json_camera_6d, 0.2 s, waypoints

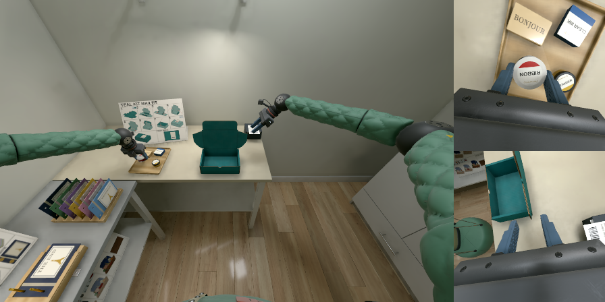R 154 -131 908, -64 56 52, 0 -68 74, 40. L -525 40 962, 0 53 85, 100 -1 1, 52. Base. Head 0 42. Camera 1544, 0 -74 -68
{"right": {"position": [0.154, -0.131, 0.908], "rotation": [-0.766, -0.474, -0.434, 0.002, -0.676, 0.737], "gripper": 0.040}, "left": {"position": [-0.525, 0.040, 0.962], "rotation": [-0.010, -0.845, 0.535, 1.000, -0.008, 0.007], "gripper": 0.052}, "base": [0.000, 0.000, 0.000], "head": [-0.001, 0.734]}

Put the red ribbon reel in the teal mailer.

{"right": {"position": [0.154, -0.130, 0.909], "rotation": [-0.767, -0.474, -0.433, 0.002, -0.676, 0.737], "gripper": 0.040}, "left": {"position": [-0.524, 0.039, 0.960], "rotation": [-0.009, -0.846, 0.534, 1.000, -0.006, 0.008], "gripper": 0.042}, "base": [0.000, 0.000, 0.000], "head": [0.002, 0.734]}
